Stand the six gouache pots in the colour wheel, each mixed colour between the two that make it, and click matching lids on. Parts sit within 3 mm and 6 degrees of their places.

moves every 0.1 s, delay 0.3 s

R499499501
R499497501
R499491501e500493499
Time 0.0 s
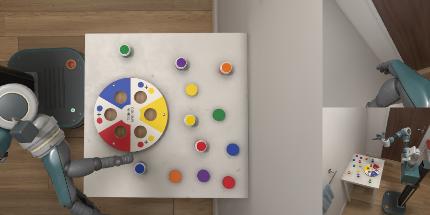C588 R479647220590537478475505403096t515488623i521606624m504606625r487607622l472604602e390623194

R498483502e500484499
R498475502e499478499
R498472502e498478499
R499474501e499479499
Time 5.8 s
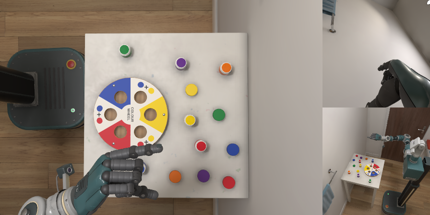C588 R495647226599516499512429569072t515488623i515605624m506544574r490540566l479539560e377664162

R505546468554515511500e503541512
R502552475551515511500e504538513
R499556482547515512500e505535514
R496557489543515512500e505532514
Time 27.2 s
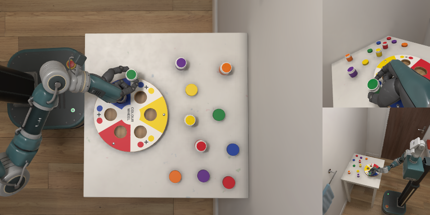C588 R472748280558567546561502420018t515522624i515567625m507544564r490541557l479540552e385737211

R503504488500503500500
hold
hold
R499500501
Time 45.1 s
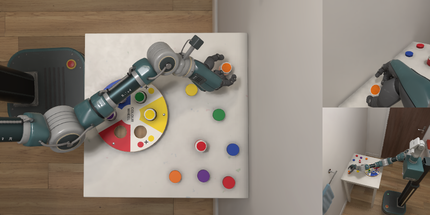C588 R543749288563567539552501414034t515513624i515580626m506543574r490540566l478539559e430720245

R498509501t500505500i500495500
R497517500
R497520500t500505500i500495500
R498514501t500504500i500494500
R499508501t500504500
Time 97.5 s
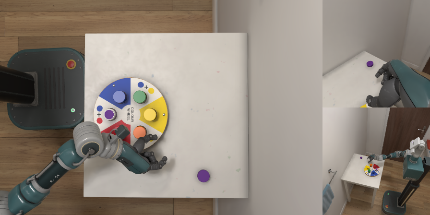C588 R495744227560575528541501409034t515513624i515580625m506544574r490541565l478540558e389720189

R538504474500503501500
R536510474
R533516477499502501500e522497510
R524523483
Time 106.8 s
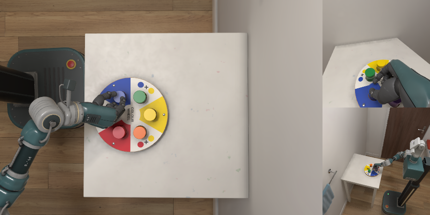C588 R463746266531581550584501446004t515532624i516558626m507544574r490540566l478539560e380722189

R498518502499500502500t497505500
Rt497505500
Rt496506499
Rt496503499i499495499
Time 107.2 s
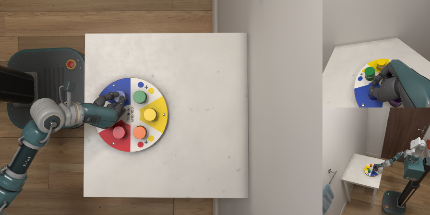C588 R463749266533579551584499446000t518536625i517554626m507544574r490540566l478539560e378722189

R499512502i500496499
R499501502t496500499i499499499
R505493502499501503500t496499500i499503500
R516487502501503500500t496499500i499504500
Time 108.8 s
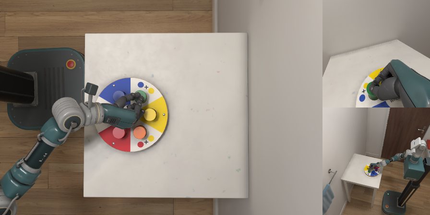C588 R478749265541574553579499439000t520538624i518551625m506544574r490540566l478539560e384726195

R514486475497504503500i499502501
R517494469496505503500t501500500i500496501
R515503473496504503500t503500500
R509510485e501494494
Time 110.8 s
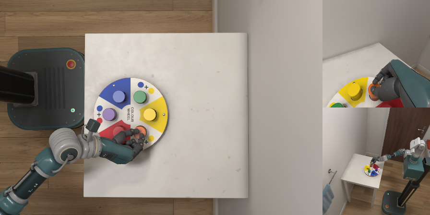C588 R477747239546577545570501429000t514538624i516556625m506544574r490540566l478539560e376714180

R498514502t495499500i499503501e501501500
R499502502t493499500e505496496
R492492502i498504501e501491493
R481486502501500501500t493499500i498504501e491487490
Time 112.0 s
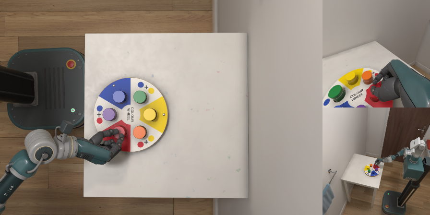C588 R462747239548574547569501428000t514537624i516557626m506544574r490540566l478539560e364708176

R499514501t495500501
R499501501t493499500i498506501e505494495
R496491507i498507502
R491486517t493498500
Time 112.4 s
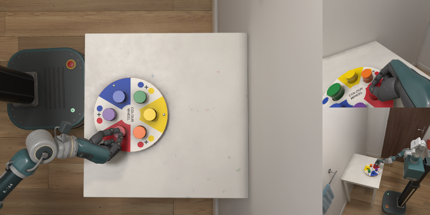C588 R462749239550572547569499428000t519538624i517552624m506544574r490540566l478539560e362710178

R485487528i499501500
R480494535500501500500t501500500i500498499
R483503530t502500500e495523520
R490510518t503500500i500499500
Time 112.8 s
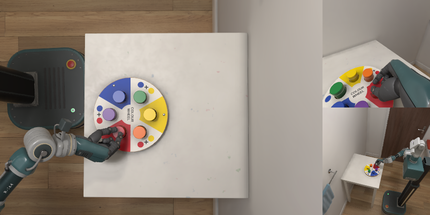C588 R461747241548574547569501428000t513538624i516558626m506544574r490540566l478539560e363709177

R497518506
R499524501t501500500
R498523500
R498522501t497500500
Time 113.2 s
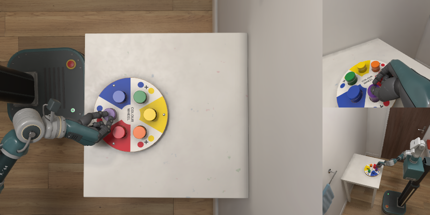C588 R455747252548574546568501427000t514537624i516556625m506544574r490540566l478539560e362718185

R499514502t495500500
R499502502t493500500i498504501e506499497
R500493502
R500488501t493500500i498504501
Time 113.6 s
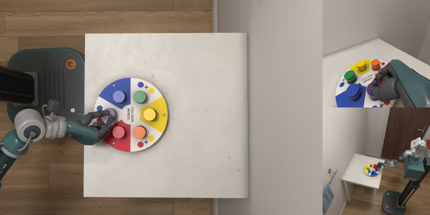C588 R454749252551572547568499427000t519537624i517554625m506544574r490540566l478539560e359719186

R500488501i499501500
Rt501500500i500499500
Rt503500500
hold
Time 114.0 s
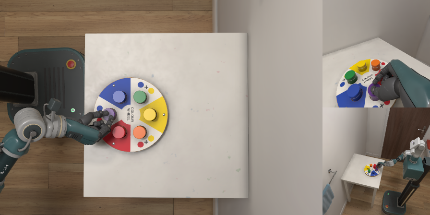C588 R455747252548574546568501427000t513538624i516557626m506544574r490540566l478539560e362719185

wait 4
R500500501
hold
hold
hold
R506494497500501499500t500494500i499505500
R512488491500503499500t500488500i499511500
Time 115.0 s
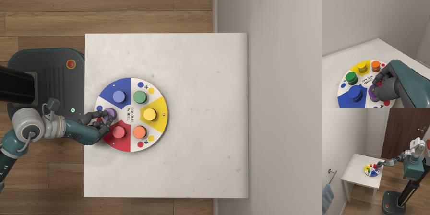C588 R455745252548574546568501427000t515538624i516556626m506544574r490540566l478539560e362719185

R518480481501505498500t500484500i499516500
R520477472501507498500t500482500i499518500e509484486
R519475464501509497500t500482500i500518500e506478482
R515476460502510497500t500481500i500518500e500476481
R509477457502511496500t500481500i500518500e493473481
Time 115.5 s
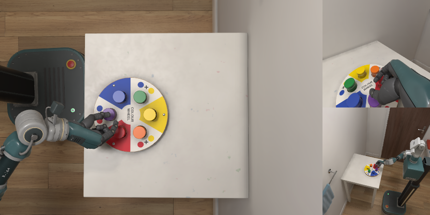C588 R459741248551573545566501425012t515528624i515566626m507544574r490540566l478539560e365718184

R505478456502511496500t500481500i500518499e488470481
R501479455501511496500t500482499i500517498e483469483
R497481455501512496500e477473487
R493483454502512496500e470480494
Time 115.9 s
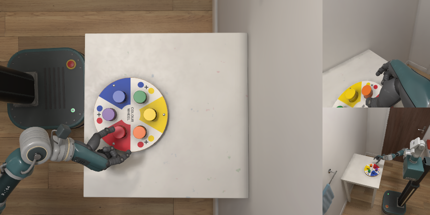C588 R466732232559570540555500417046t515506625i515589626m506544574r490540566l478539560e365709176

R489485455502512497500
R486488457502511497500
R485489462501510497500e464503511
R487493471500508497500e472503510
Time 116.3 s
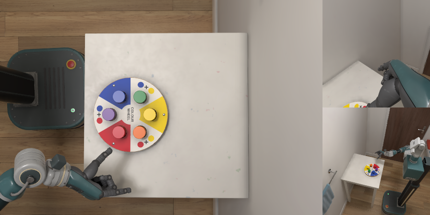C588 R466724213569566531542500409071t515489623i515605624m506544574r490540566l478539560e357698171

R491495482500506498500e481502507
R495498492
hold
hold
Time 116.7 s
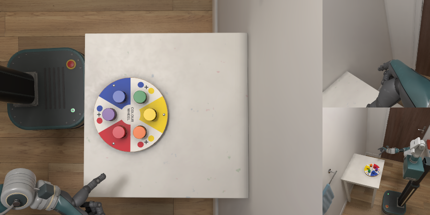C588 R460719197575563523529500404072t515488623i515605624m506544574r490540566l478539560e343698174

hold
R500500501
hold
hold
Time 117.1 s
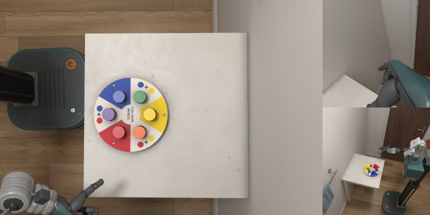C588 R459719195576562521527500404072t515488623i515605624m506544574r490540566l478539560e341698176

hold
hold
hold
hold
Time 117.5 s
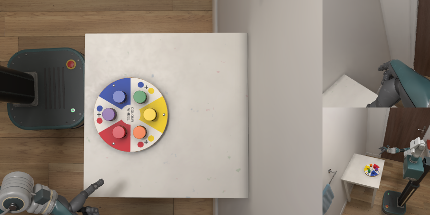C588 R459719195576562521527500404072t515488623i515605624m506544574r490540566l478539560e341698176

hold
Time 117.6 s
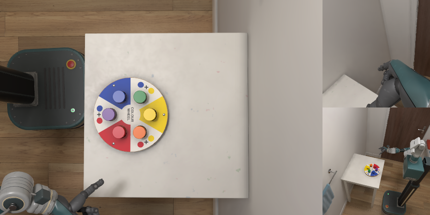C588 R459719195576562521527500404072t515488623i515605624m506544574r490540566l478539560e341698176

hold
hold
hold
hold
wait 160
done
